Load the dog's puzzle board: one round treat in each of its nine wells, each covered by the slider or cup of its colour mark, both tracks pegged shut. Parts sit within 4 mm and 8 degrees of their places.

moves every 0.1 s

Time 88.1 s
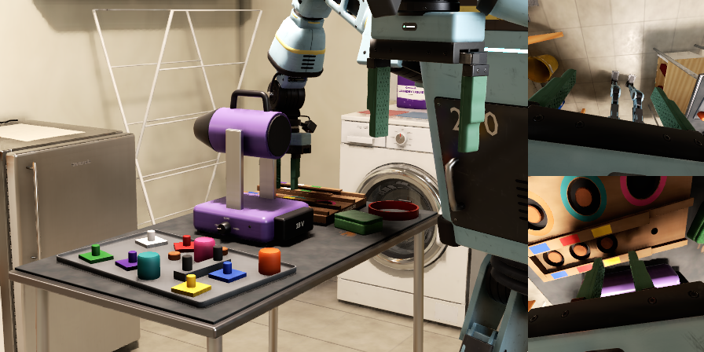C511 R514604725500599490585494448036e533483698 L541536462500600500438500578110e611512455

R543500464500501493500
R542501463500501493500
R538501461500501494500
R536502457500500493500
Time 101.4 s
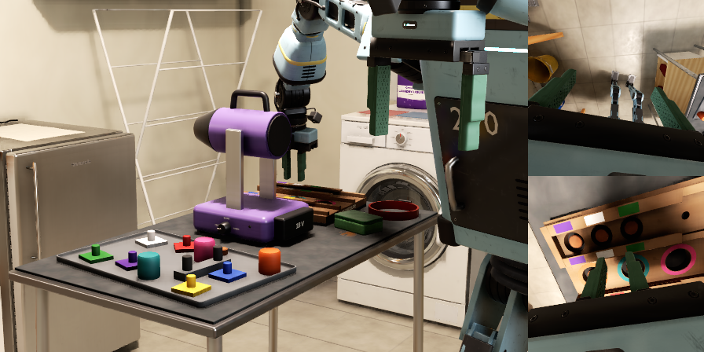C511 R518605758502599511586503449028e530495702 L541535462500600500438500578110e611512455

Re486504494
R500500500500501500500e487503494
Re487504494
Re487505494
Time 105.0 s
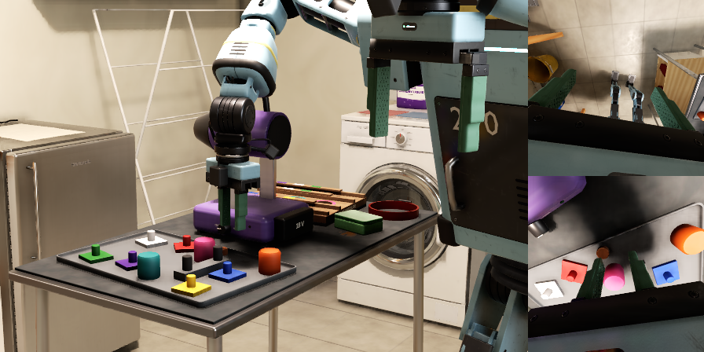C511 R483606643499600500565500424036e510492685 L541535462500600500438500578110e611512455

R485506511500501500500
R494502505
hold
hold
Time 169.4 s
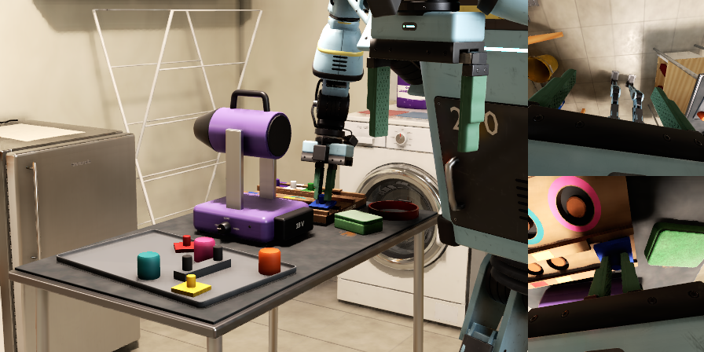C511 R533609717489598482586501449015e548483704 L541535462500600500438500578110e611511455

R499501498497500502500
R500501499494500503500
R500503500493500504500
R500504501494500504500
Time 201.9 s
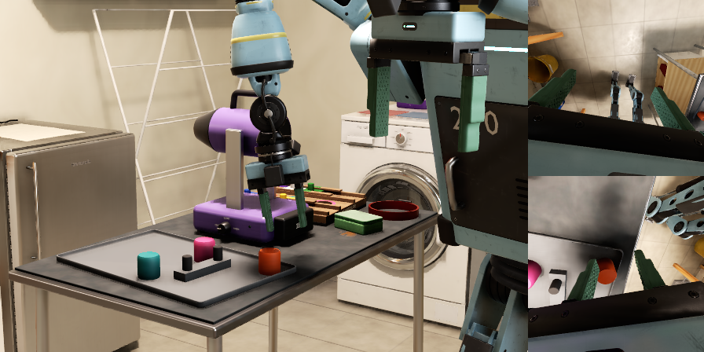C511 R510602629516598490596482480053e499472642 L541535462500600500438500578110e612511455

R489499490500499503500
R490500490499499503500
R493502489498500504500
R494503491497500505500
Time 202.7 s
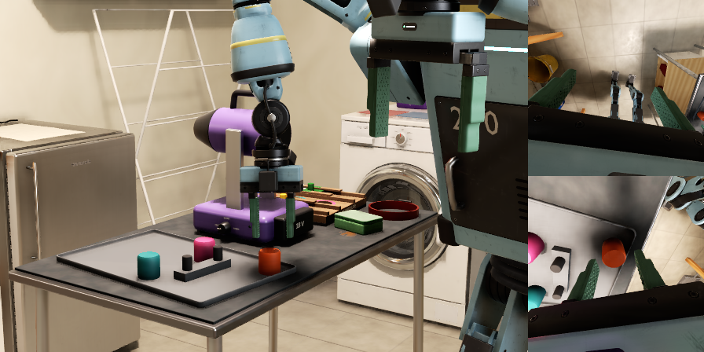C511 R504605621502599485598496483053e497474640 L541536462500600500438500578110e612511455

R494509490497500506500
R496507493498500505500
hold
hold
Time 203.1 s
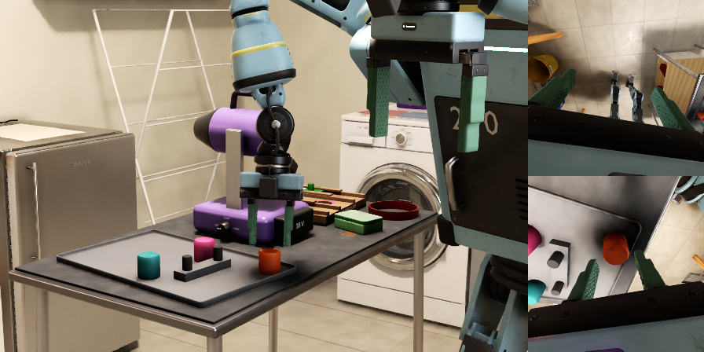C511 R503607618496598483598501483053e495478640 L541535462500600500438500578110e612511455

R500508500
R500515500e492518509
R500515501e492517507
R500510500 Le499502500
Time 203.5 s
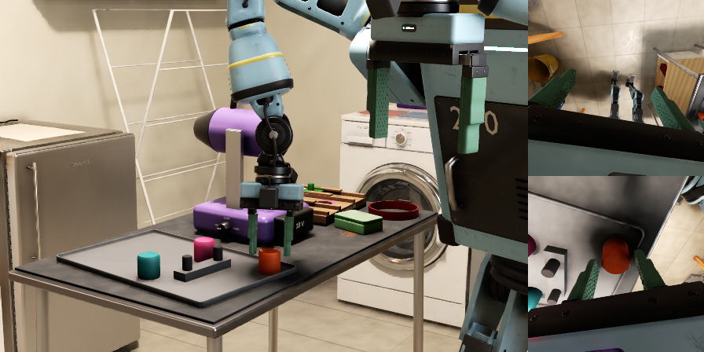C511 R503612619496598483598501483053e493483642 L541535462500600500438500578110e612511455

R500505499
hold
hold
hold
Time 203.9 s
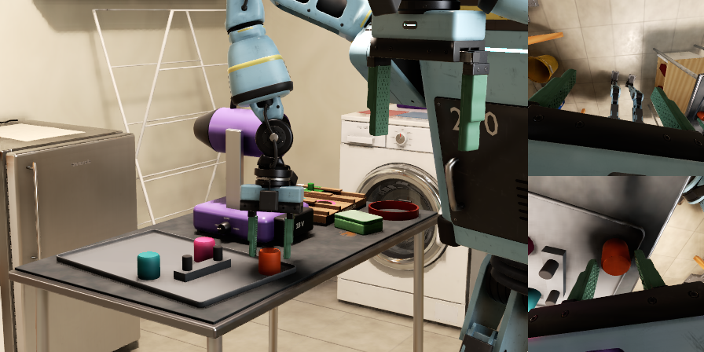C511 R503613618496598483598501483053e492484641 L541535462500600500438500578110e611511455

hold
R500500500500500500481
hold
hold
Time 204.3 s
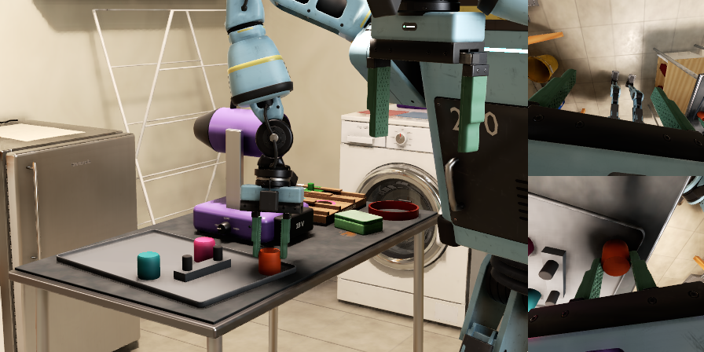C511 R503613618496598483598501483039e492485641 L541535462500600500438500578110e611511455

hold
R500499500
R500492500499500500492
R501483502
R507473507494501499500
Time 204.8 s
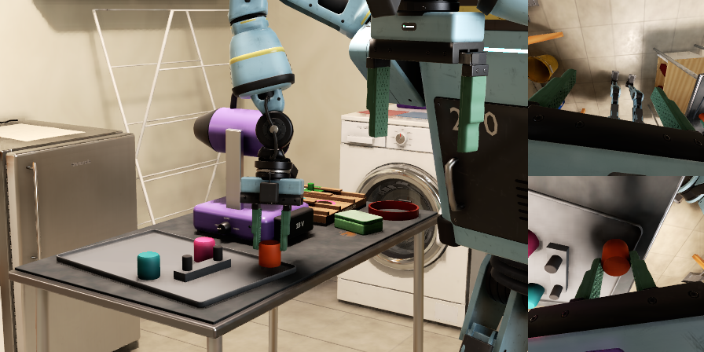C511 R503608619496598481598501483039e494481643 L541536462500600500438500578110e611511455

R513469512489502499500
R516479515487502499500
R516490515488502499500
R515496513488502499500
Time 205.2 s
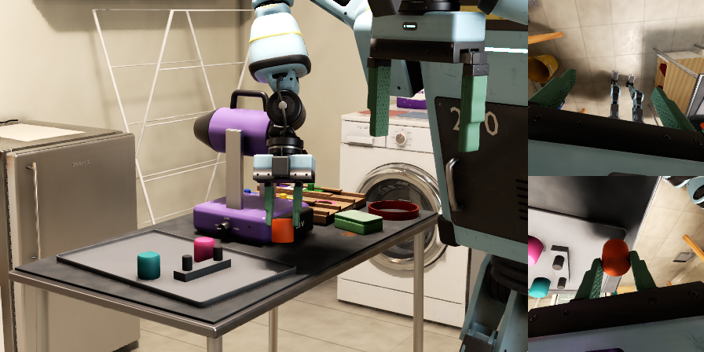C511 R509600626497593464598496480039e507476670 L541535462500600500438500578110e611511455

R513499511489502499500
R511501510491501499500
R510501510492501499500
R512501511493502499500
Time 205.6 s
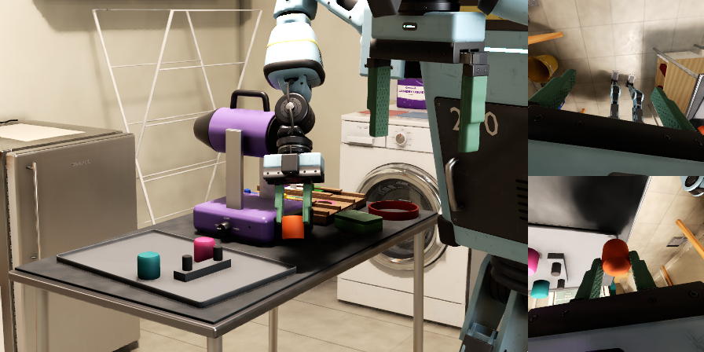C511 R514600630497587451597491478039e520483690 L541536462500600500438500578110e611511455

R517501519495502499500
R522500527498502499500
R526500536501502499500
R529500543503503498500
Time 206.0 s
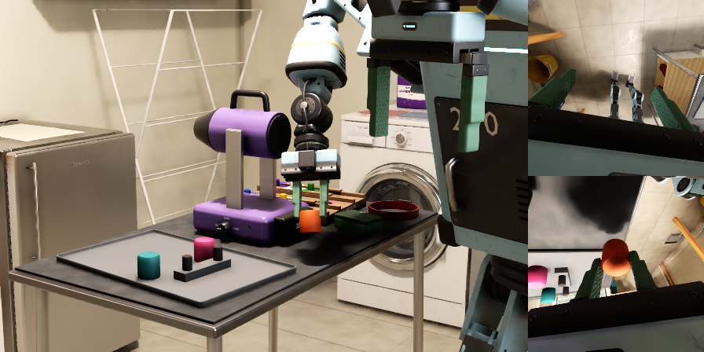C511 R524600644496586449596489475039e537484701 L541535462500600500438500578110e611511455

R530499547505503498500e549487509
R529499549506503498500e545486504
R527499551508503498500e539485499
R524498552509503498500e533485495
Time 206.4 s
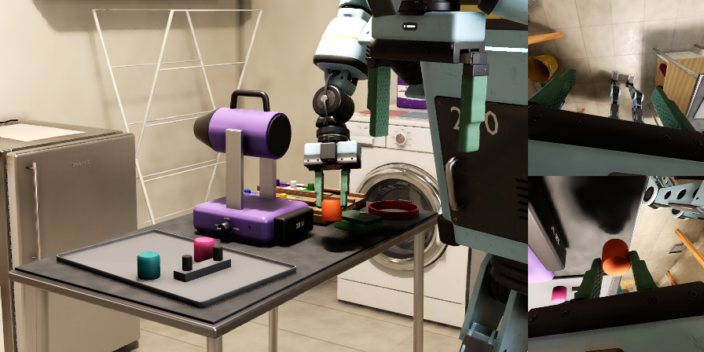C511 R535600665496591458595490470039e557479703 L541535462500600500438500578110e611511455

R520497553509503498500e528486494
R516497554508503498500e523490494
R511497556508503499500
R506497556509503499500
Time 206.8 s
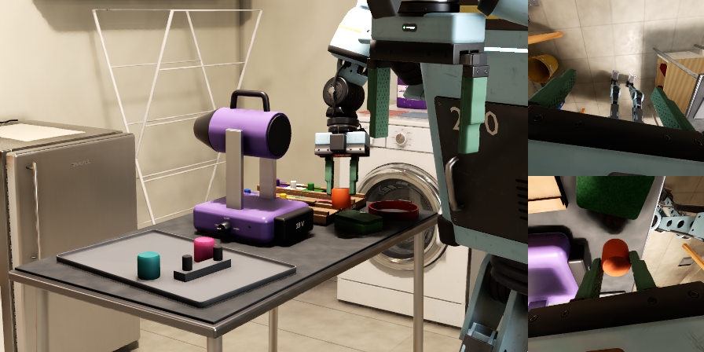C511 R541598689496595469593493464039e569474701 L541536462500600500438500578110e611511455

R499496557508503498500
R493496555507503498500
R487497554507503499500
R482498553506503499500
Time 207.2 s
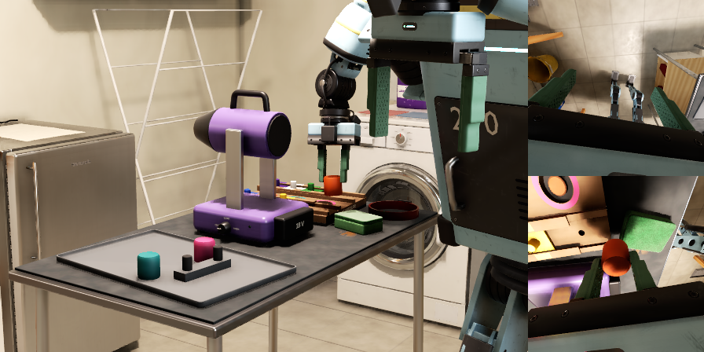C511 R537597713497598480591495459039e569475702 L541535462500600500438500578110e611511455

R477498551505503499500
R473499548505503499500
R469500546506503499500
R466501544506503499500
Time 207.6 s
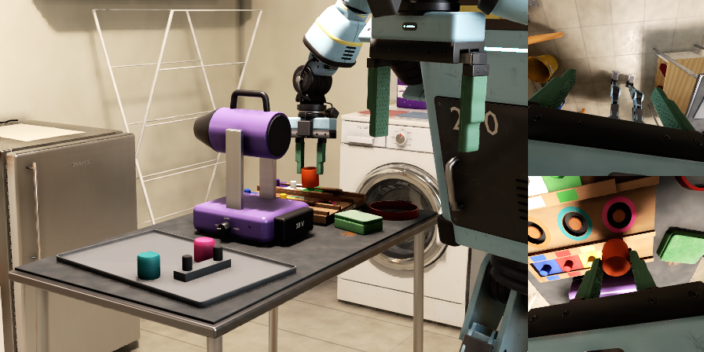C511 R525596733497599487589496455039e561481705 L541535462500600500438500578110e611511455

R464502542506503499500e473521507
R462503541507503499500e471524506
R461504538507503499500e469525504
R462505535507503499500e469528503
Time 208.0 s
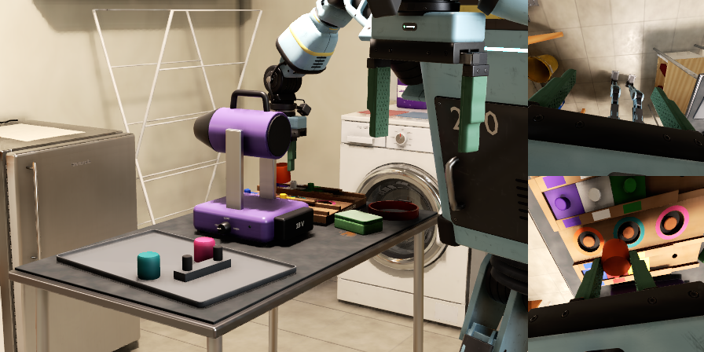C511 R508597750499600496587499450039e548492707 L541535462500600500438500578110e611511455

R470505526505502500500
R480505517503501500500
R490502509502500500500
hold
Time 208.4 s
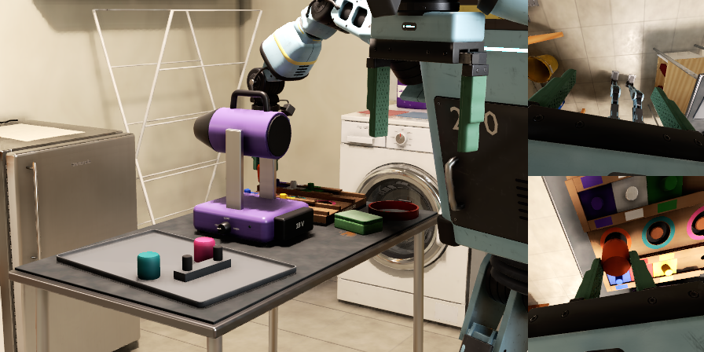C511 R500599757499600500586501449039e540500708 L541535462500600500438500578110e611511455

hold
hold
R500514500
R499525500
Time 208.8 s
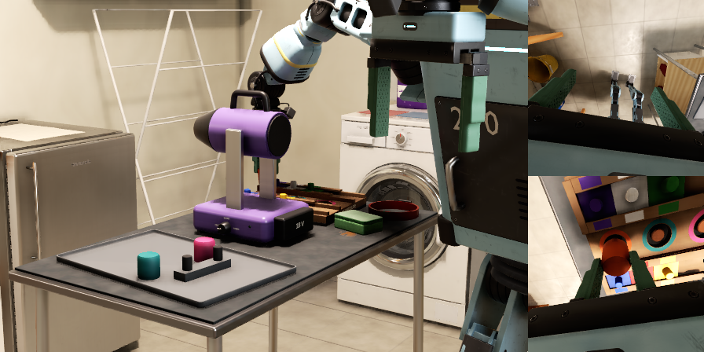C511 R500603756499600500586501449039e540501708 L541536462500600500438500578110e611511455

R498523499
R500514500
R500506499
R499502497500500501500
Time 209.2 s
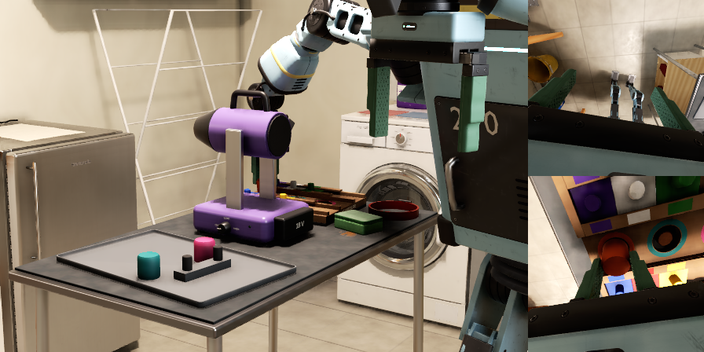C511 R500608756499600500586501449039e537506708 L541535462500600500438500578110e611511455

R500501498497500502500
R500502501493500504500
R501504502491500505500
R501506502492500505500
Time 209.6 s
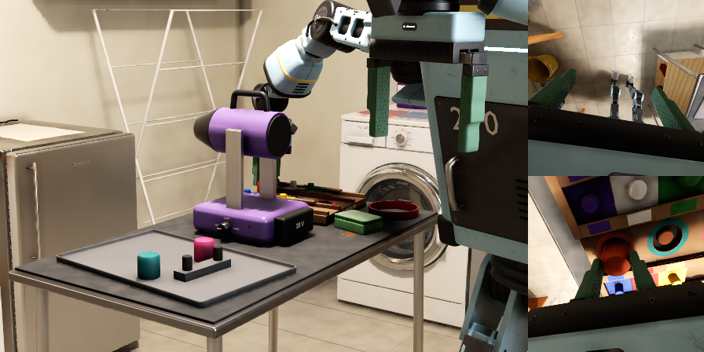C511 R500610756493599490586501449039e540511709 L541535462500600500438500578110e611511455

R501508502494500504500
R501508501496500503500
R501505501
hold
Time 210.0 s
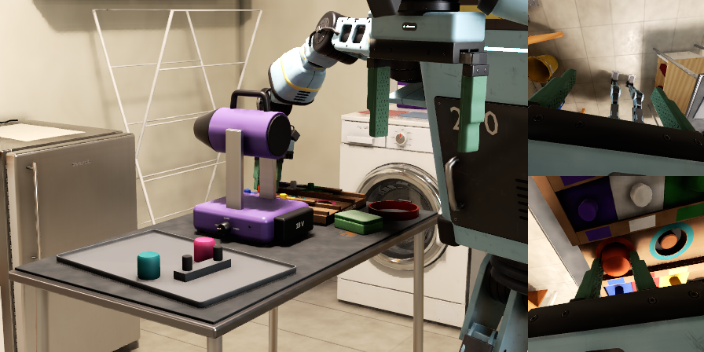C511 R501612757490598485586501449039e541517710 L541536462500600500438500578110e611511455

hold
hold
R499501500500500500510
hold
hold
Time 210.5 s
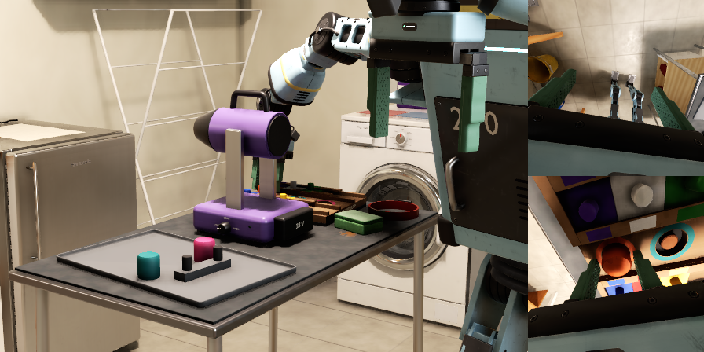C511 R501613757490598485586501449049e541517710 L541536462500600500438500578110e611511455

R500500500
R500495500
R500487500
R504478497
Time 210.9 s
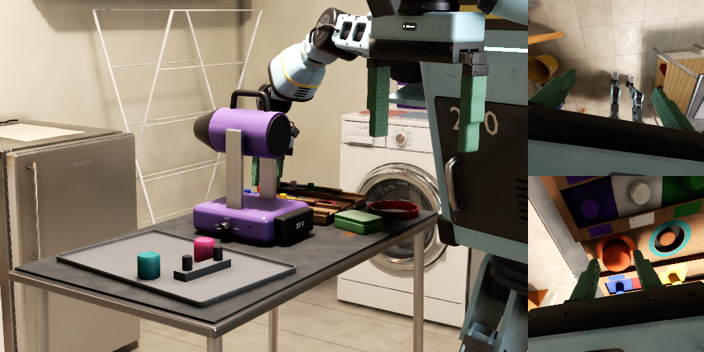C511 R500609757490598485586501449049e541515710 L541535462500600500438500578110e611511455

R509468492
R518470483500499499500
R529482471499497499500e528459497
R535494463499497499504e529464496
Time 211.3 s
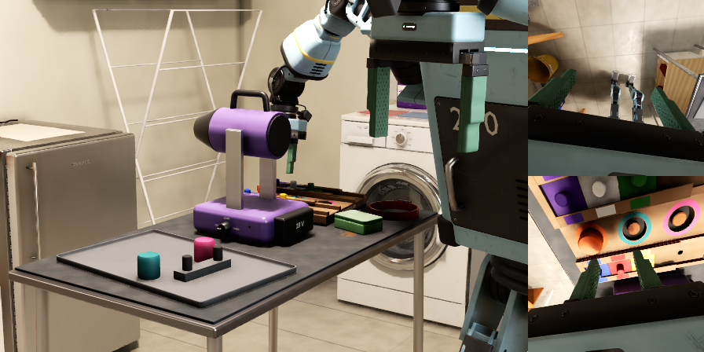C511 R510599748491598485587500452049e550497710 L541536462500600500438500578110e611511455

R536501461499497499500e524469494
R535505460499497497500e517474493
R534509459500497496500
R532510457500498496500
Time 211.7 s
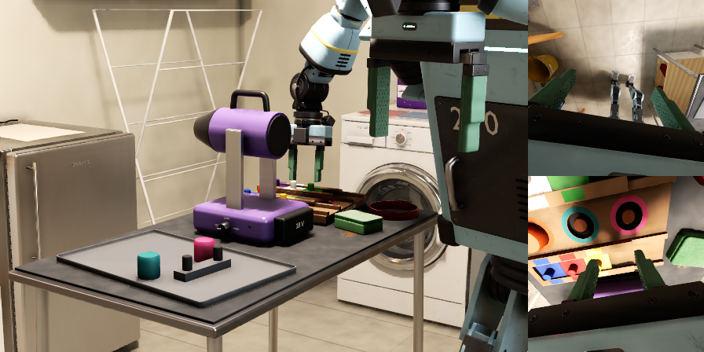C511 R525601730496599485589497455053e557485707 L541536462500600500438500578110e611511455

R531510456499498496500
R529509455499497495500
R527507453499496495500
R523505451499496495500
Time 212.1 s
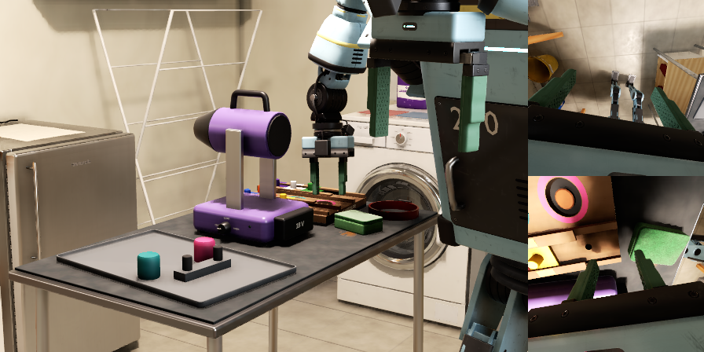C511 R538605711503599485591491459053e555479703 L541535462500600500438500578110e611511455

R519504450499497496500
R514504448498497496500
R508505447497496497500
R502505447496496498500
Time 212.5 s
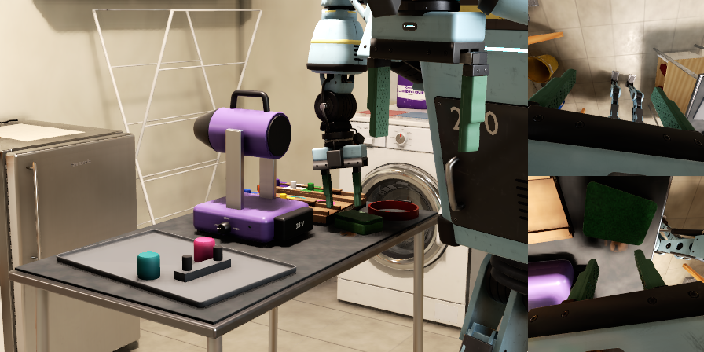C511 R543607688509598482592485465053e543476698 L541535462500600500438500578110e611511455

R495505447496496499500
R487505447496495500500
R482504449495496500500
R478503451495496501500
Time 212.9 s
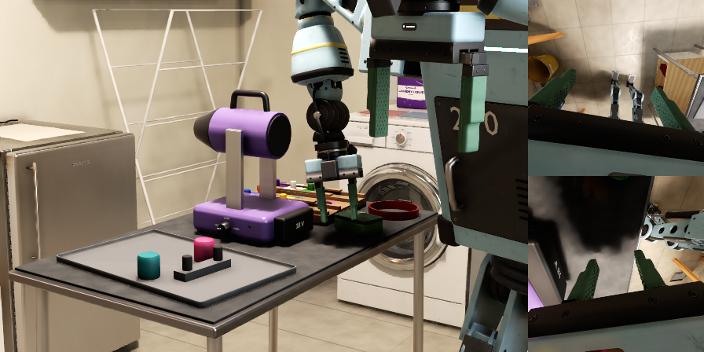C511 R538609665511597477594483472053e527480693 L541536462500600500438500578110e611511455

R473503453496495502500
R470502455496495502500
R467500455496495502500
R464498458497495503500
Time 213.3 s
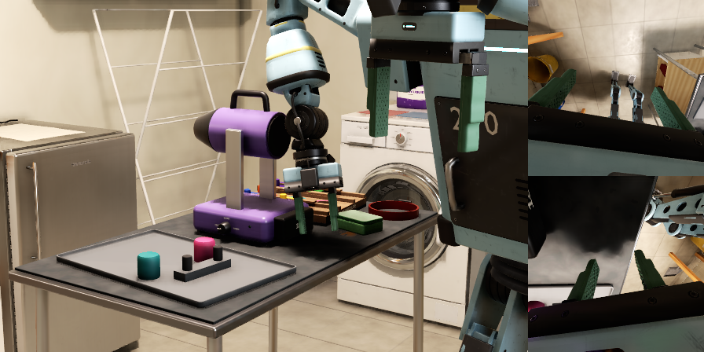C511 R525609646510596473597484480053e512483682 L541535462500600500438500578110e611511455

R462496460498494504500
R460495462499493504500
R458495465499493503500
R456494468500493503500
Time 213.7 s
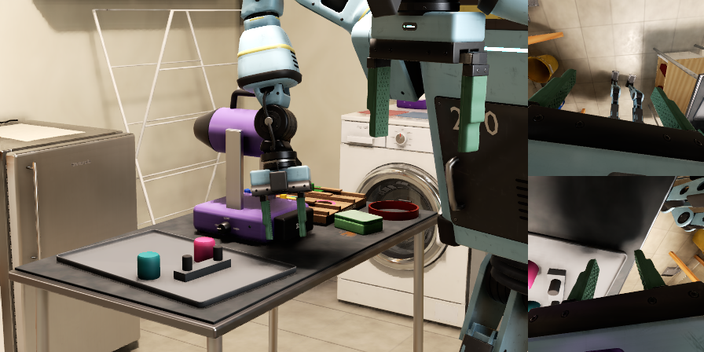C511 R508607630509596473599488490053e502481666 L541536462500600500438500578110e611511455

R454493471501492503500
R453494475502492503500
R450495479502493504500e492496470
R449496484503493504500e493500475
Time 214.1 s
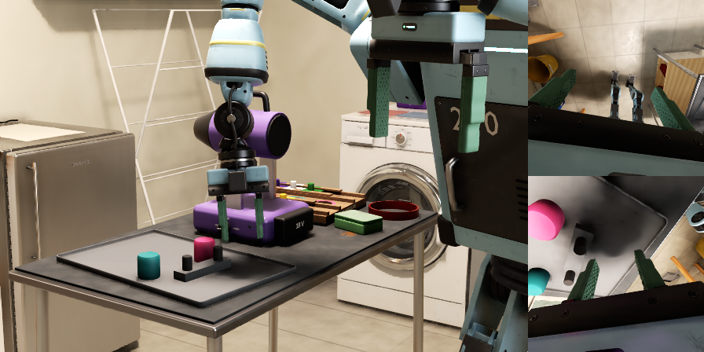C511 R488605619507597477600493501053e497478650 L541536462500600500438500578110e611511455

R448496487504492504500
R448498489504492504500
R447500490504493504500e490513483
R448503492504494504500e489519492
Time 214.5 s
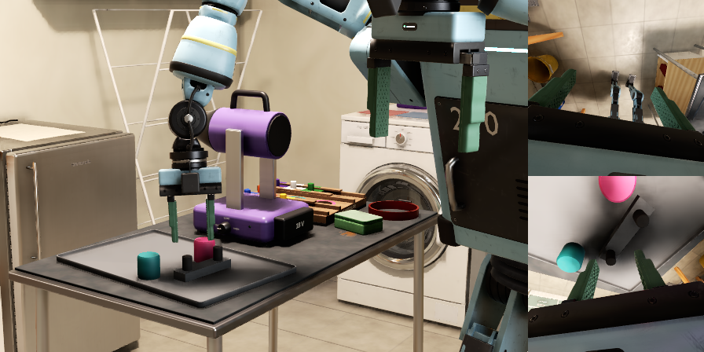C511 R465604613504599484599498512053e494481640 L541535462500600500438500578110e611511455

R449505493504495504500e488523497
R458507495503496503500e489524502
R469504495e493520504 Le499501500
R484505498501499501500e495514503
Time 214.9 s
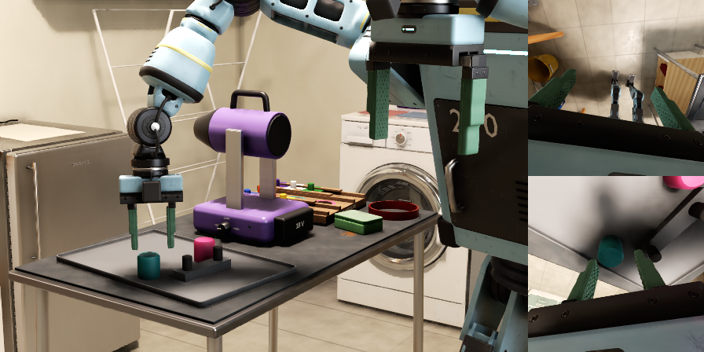C511 R449607611502599487599500517053e489491640 L541536462500600500438500578110e611512455

Re499504502
R500502500500500500500
hold
R500500500
R500504500
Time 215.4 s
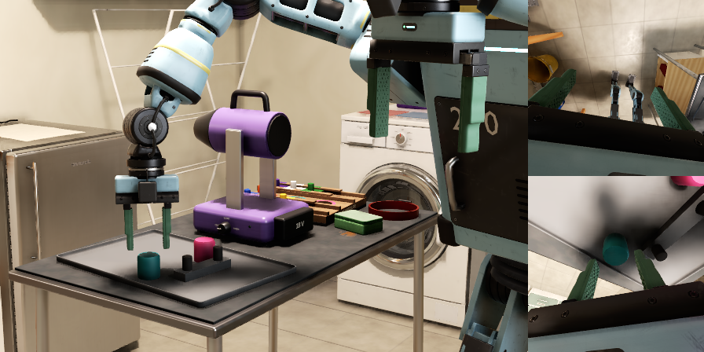C511 R448607610502599488598501518053e489492640 L541536462500600500438500578110e611512455

R500511500
R500515500
R500512500
R499507500
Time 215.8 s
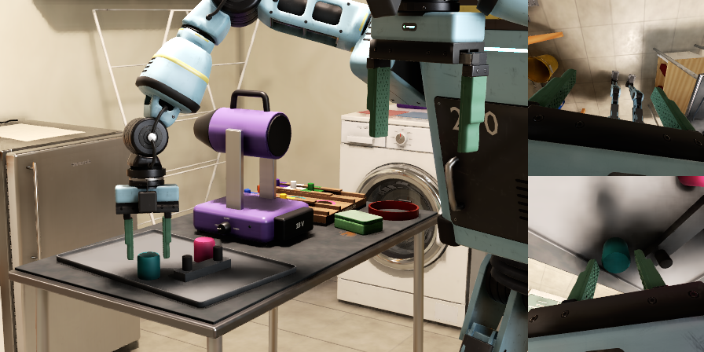C511 R448612610502599488598501518053e488496639 L541536462500600500438500578110e611512455

R500504500
hold
hold
R500500500500500500481
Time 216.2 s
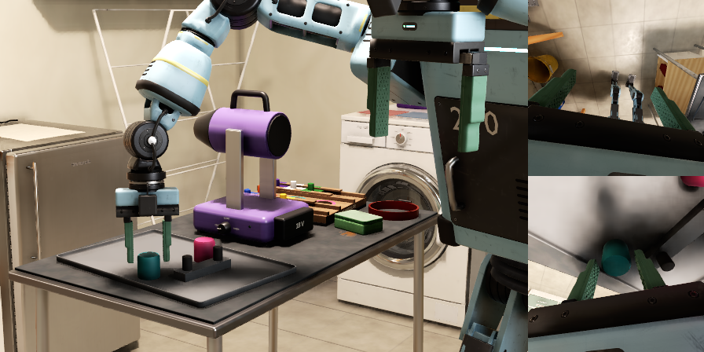C511 R448613610502599488598501518053e487496639 L541535462500600500438500578110e611511455

hold
hold
hold
R500499500
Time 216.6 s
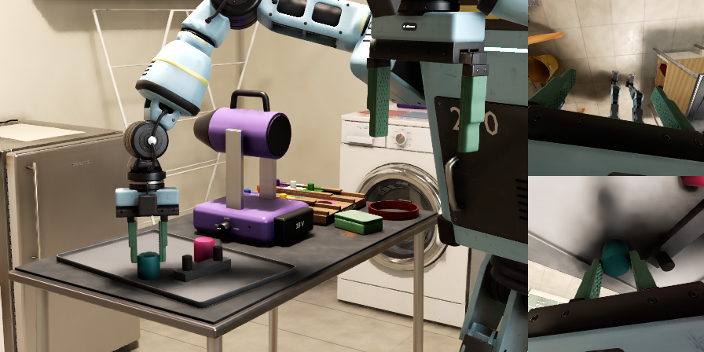C511 R448613610502599488598501518040e487496639 L541536462500600500438500578110e611512455

R500492500500500500492
R502482500
R511470501500501499500e511474513
R523464503499501498500e516470522 Le501500500
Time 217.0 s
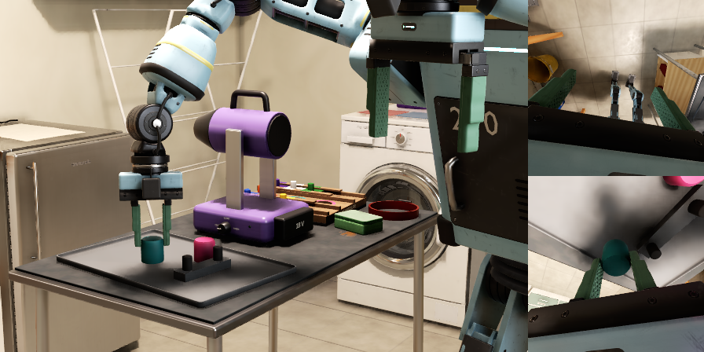C511 R451603611502599487599500517039e490490642 L541535462500600500438500578110e611511455

R538471506499502496500e518470523
R549483507499503494500e517474518
R554493508498503492500e514482516
R555497508497503491500e512490519
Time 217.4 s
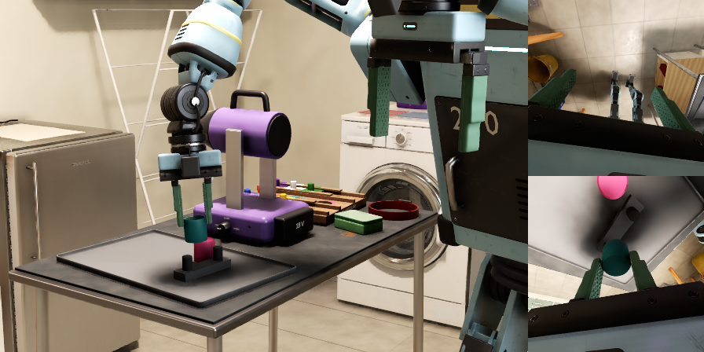C511 R472597615510598485599492513039e497479650 L541535462500600500438500578110e611511455

R557500509496503489500
R556500509496504488500
R556500511495504487500
R555501512495504487500
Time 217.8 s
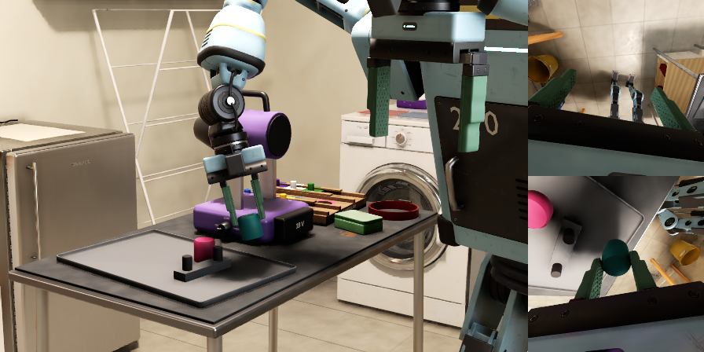C511 R496597620526594477597475508039e502477661 L541536462500600500438500578110e611511455

R555502513496504488500
R554503515496504489500
R552503517497504489500
R551503520498505490500
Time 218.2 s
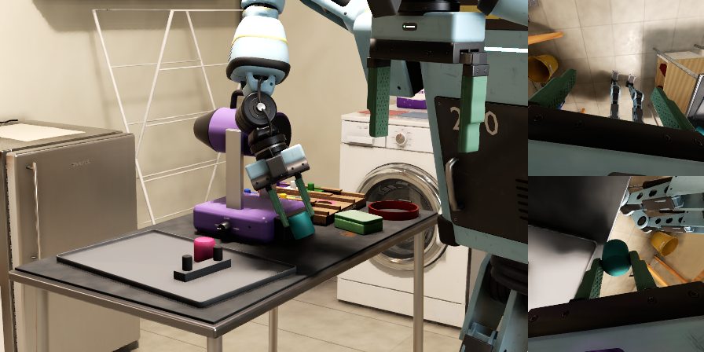C511 R519598627539587471592460503039e506479672 L541536462500600500438500578110e611511455

R550503525499505492500
R547503528500504493500
R544503532501504495500
R540502537503505497500
